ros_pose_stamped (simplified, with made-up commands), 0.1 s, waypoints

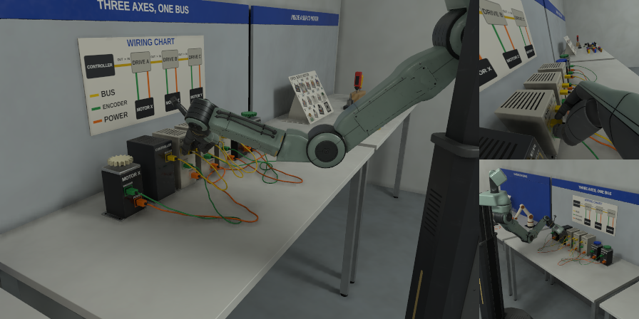R 404 671 147, 42 53 -73, 76 -65 -3, 0, tips 15 43 147, 21 71 150, 8 54 76, -14 52 67. Base. Camera -804 575 521, 94 -6 -32, -6 -100 0
pose: {position: {x: 0.4040, y: 0.6707, z: 0.1468}, orientation: {x: -0.847, y: -0.387, z: -0.326, w: 0.165}}
gripper: {position: 0.0000}
thumb: {thumb_x: 0.0152, thumb_y: 0.0434, thumb_z: 0.1474}
index: {index_x: 0.0212, index_y: 0.0711, index_z: 0.1502}
middle: {middle_x: 0.0084, middle_y: 0.0538, middle_z: 0.0759}
ring: {ring_x: -0.0136, ring_y: 0.0519, ring_z: 0.0673}
base: {forward: 0.0000, left: 0.0000, turn_left: 0.000}

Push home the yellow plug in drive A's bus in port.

pose: {position: {x: 0.4046, y: 0.6700, z: 0.1447}, orientation: {x: -0.830, y: -0.420, z: -0.325, w: 0.171}}
thumb: {thumb_x: 0.0152, thumb_y: 0.0424, thumb_z: 0.1474}
index: {index_x: 0.0212, index_y: 0.0722, index_z: 0.1503}
middle: {middle_x: 0.0084, middle_y: 0.0543, middle_z: 0.0763}
ring: {ring_x: -0.0136, ring_y: 0.0520, ring_z: 0.0672}
base: {forward: 0.0003, left: 0.0000, turn_left: 0.001}
